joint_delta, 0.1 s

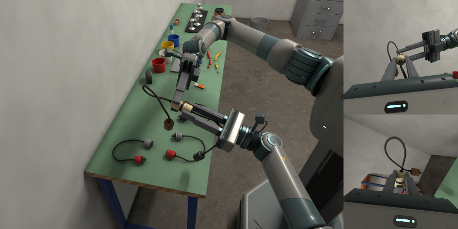R joints 109 95 -101 129 -66 21 -122, 551 -340 340, 73 65 -21, -2 -29 -96, 31. L joints 73 3 -88 116 -25 -54 -87, 528 -305 329, 53 -82 22, -84 -53 6, 31. Torso joints 642. Camera 850 141 829, -37 -63 -69, -85 53 -3

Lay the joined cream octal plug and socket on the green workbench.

R501501500497501499499469 L501500500497501506502490
